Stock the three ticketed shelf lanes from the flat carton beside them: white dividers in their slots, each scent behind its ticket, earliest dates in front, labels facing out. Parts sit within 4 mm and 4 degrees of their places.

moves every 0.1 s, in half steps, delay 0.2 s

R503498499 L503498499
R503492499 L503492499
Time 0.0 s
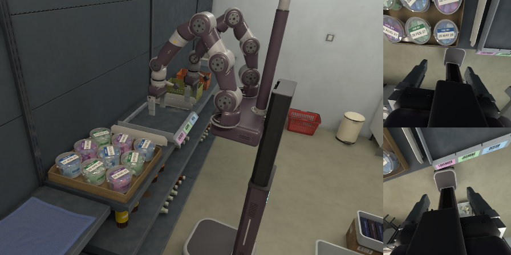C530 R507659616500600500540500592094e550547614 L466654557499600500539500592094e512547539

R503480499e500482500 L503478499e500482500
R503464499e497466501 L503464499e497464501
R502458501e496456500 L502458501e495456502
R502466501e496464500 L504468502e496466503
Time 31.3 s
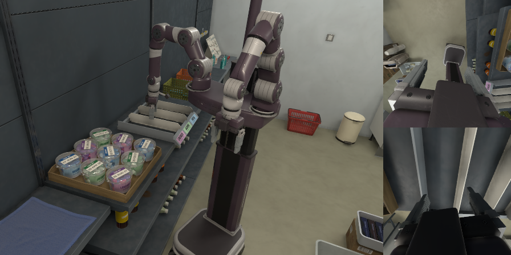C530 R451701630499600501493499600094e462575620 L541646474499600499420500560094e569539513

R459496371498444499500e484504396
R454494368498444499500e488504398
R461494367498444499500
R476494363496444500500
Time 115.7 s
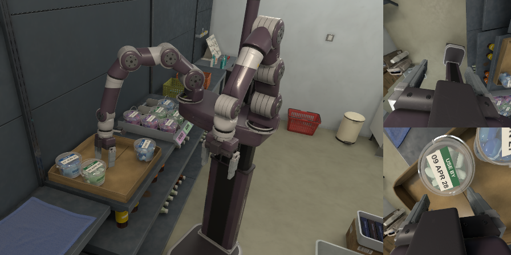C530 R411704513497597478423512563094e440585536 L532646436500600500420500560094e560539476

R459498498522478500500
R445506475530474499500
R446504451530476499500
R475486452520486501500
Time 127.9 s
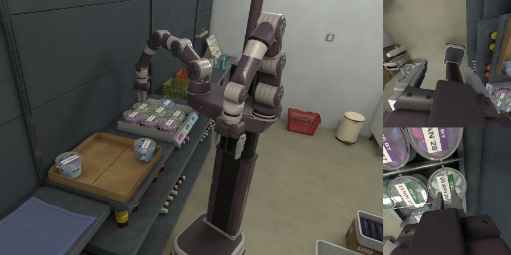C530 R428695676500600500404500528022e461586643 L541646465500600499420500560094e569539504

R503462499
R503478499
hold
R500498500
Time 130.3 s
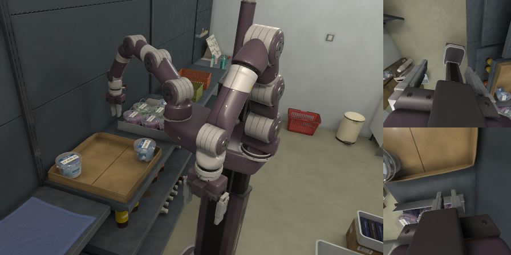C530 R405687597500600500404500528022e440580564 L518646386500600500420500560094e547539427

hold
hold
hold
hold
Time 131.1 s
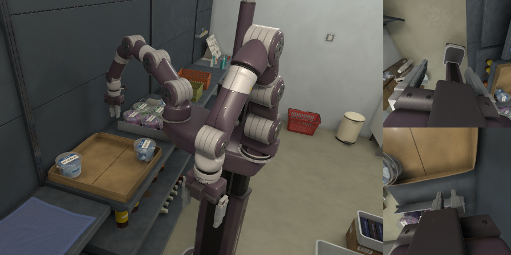C530 R405687596500600500404500528022e439580562 L518646385500600500420500560094e546539425

R495496479497504501500
R486492451493510501540
R477488420490516502540
R469488396487522503540
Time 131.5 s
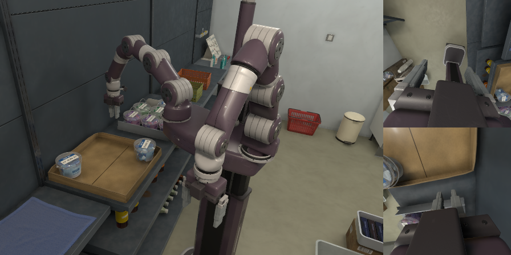C530 R403687592500600497405501532023e438579560 L518645386499600499420500560094e546539425

R463492381484524501540
R458498372482526500500
R456508371482526500500
R459516371479528501500
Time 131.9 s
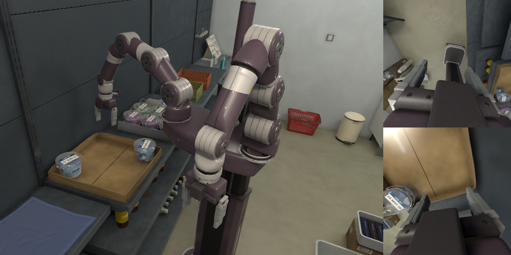C530 R396686568498599488412504547094e433575550 L518646386500600500420500560094e546539425

R460526373480526499500
R463534377480526499500
R465536389483522498500
R472532408485518499500
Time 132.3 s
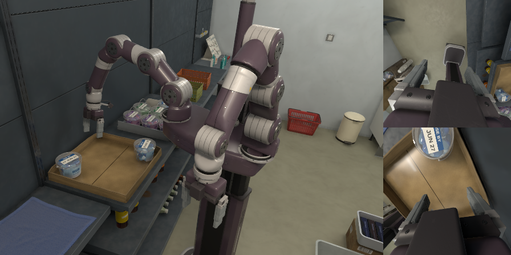C530 R387691542495597476422511562094e426579539 L517646386500600499420500560094e546539425

R481522435488514501500
R489514459493508501500
R496506480496504500500
R500502491
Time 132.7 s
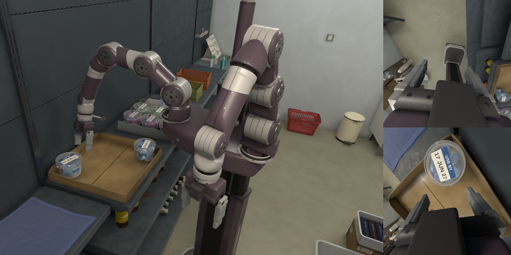C530 R381697527493595469429517568094e422584533 L517646385500600500420500560094e546539425

hold
R501498498
hold
hold
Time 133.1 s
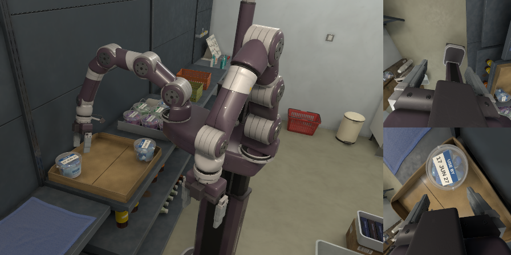C530 R381697525493595468429518569094e421585533 L517646386500600500420500560094e546539425

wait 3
R504498502
R505498503
hold
hold
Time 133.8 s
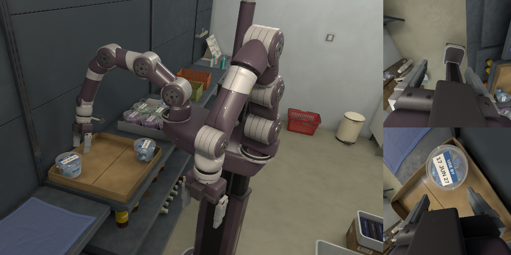C530 R381697526493595468429518568094e421585533 L517646386500600500420500560094e546539425

hold
R503508499
R504522497
R504540495
R504554497
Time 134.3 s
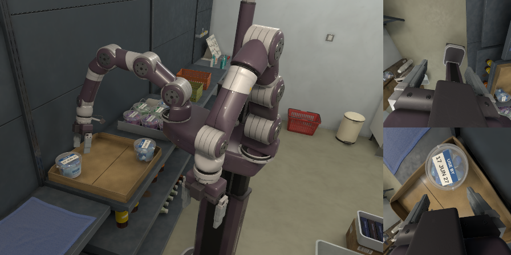C530 R381700525493595468429518568094e421587533 L518646386499600500420500560094e546539425

R503558499
R504554497
R503532490
R501508485
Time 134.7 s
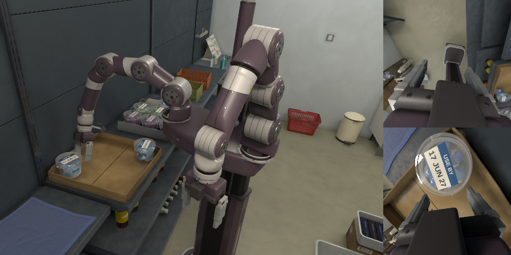C530 R381712525494595468429518568094e418597533 L517646386500600500420500560094e546539425

R496480489
R496462494
R501452498
R506454496
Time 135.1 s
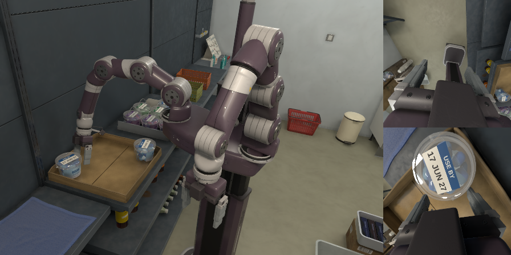C530 R380710522493595468429518569094e418596531 L517646385500600500420500560094e546539425

R512460495
R508472493503498499500
R486486502517490497500
R457498506533480496500
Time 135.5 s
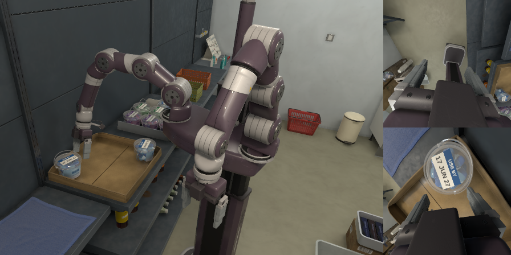C530 R382702521493595469429517569094e420588530 L518646386500600500420500560094e546539425

R441506484542474496500
R442504456542476496500
R469486449528484498500
R502466461512494499500
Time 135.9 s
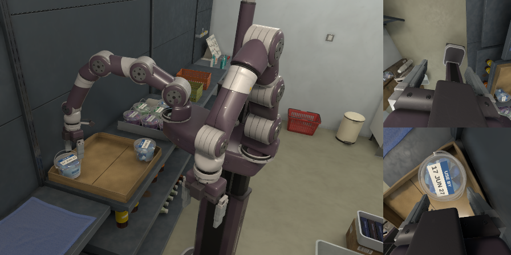C530 R371703518500600495419503559094e415592517 L517646386500600499420500560094e546539425

R524458474
R534464481
R527476486
R510488494500500500466
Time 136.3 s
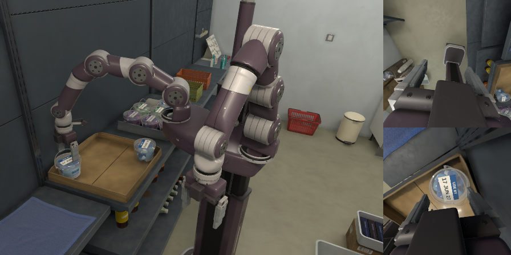C530 R373696512500600500418500557094e417585511 L518646386499600500420500560094e546539426

R488498507
R472504520500500500460
R478502518500500500460
R494500508500500500460
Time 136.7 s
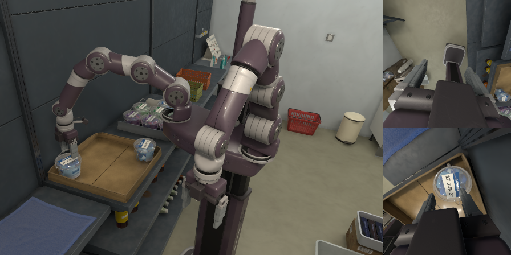C530 R372695512500600500418500557053e417585512 L517646385500600500420500560094e546539425

R504496502500500500476
hold
hold
hold
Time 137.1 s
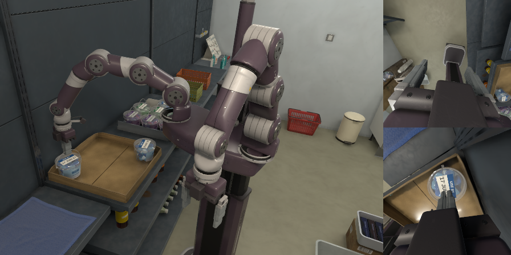C530 R370695513500600500418500557003e416586512 L517646386500600500420500560094e546539425

hold
hold
R504496502499500502500
hold
hold
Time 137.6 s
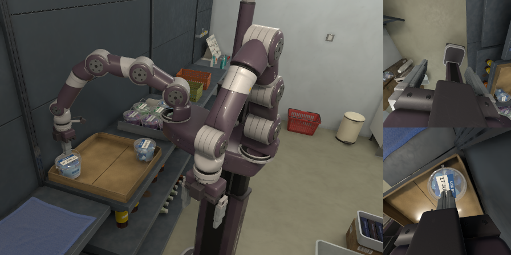C530 R370695513500600500418500557003e416586512 L517646386500600500420500560094e546539425

R503478499
R503456499
R503428499
R503408499
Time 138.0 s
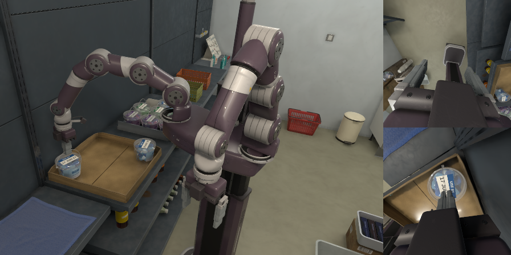C530 R370693513500600500418500557003e418583512 L517646386500600500420500560094e546539425

R502392501
R502388501
R502396501
R502414501
